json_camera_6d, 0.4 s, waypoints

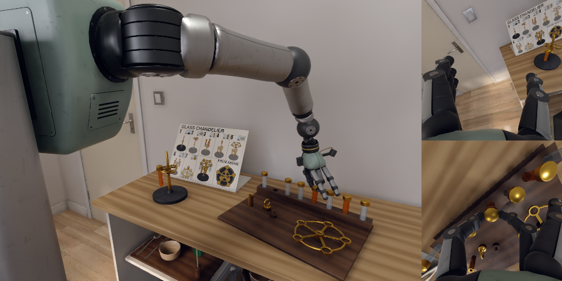R 398 174 954, 22 94 26, 19 22 -96, 22, tips 0 -21 144, 23 97 133, 0 18 146, -23 97 133. L -608 -123 1003, 50 15 85, 67 56 -49, 126, tips 0 76 145, 23 -74 147, 0 -74 147, -23 -74 147. Base. Camera 1345, -3 -96 -26
{"right": {"position": [0.398, 0.174, 0.954], "rotation": [0.957, -0.257, 0.133, 0.193, 0.224, -0.955], "gripper": 0.022, "thumb": [0.000, -0.021, 0.144], "index": [0.023, 0.097, 0.133], "middle": [0.000, 0.018, 0.146], "ring": [-0.023, 0.097, 0.133]}, "left": {"position": [-0.608, -0.123, 1.003], "rotation": [0.551, -0.814, -0.184, 0.668, 0.563, -0.487], "gripper": 0.126, "thumb": [0.000, 0.076, 0.145], "index": [0.023, -0.074, 0.147], "middle": [0.000, -0.074, 0.147], "ring": [-0.023, -0.074, 0.147]}, "base": [0.000, 0.000, 0.000]}

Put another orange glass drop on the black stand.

{"right": {"position": [0.395, 0.124, 0.942], "rotation": [0.952, -0.264, 0.157, 0.218, 0.223, -0.950], "gripper": 0.007, "thumb": [0.000, -0.011, 0.142], "index": [0.023, 0.087, 0.140], "middle": [0.000, 0.005, 0.141], "ring": [-0.023, 0.087, 0.140]}, "left": {"position": [-0.608, -0.123, 1.003], "rotation": [0.551, -0.814, -0.184, 0.668, 0.563, -0.487], "gripper": 0.126, "thumb": [0.000, 0.076, 0.145], "index": [0.023, -0.074, 0.147], "middle": [0.000, -0.074, 0.147], "ring": [-0.023, -0.074, 0.147]}, "base": [0.000, 0.000, 0.000]}
